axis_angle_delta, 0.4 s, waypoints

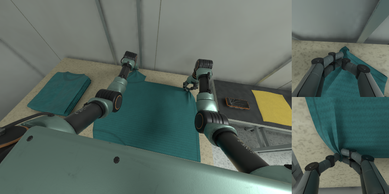R 643 -205 28, 7 0 -100, 0 100 0, 2, tips 0 -9 142, 12 9 144, -12 10 144. L 756 251 40, 50 15 -85, 4 -99 -15, 0, tips 0 -2 140, 12 -1 144, -12 -1 144. Base. Head 12 57. Camera 123 14 647, 53 11 -84, 20 -98 0

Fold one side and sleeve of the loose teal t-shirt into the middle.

right position: -0.2 0.0 0.6; rotation: -0.39 -0.91 0.17 0.1; gripper: 0.0; thumb: 0.0 2.0 -1.2; index: 0.0 -1.6 -0.7; middle: 0.0 -1.7 -0.8
left position: -0.4 0.0 1.1; rotation: -0.94 0.18 -0.30 1.4; gripper: 0.0; thumb: 0.0 -1.7 -1.2; index: 0.0 1.6 -0.9; middle: 0.0 1.6 -0.9
base: -0.1 0.0 0.0
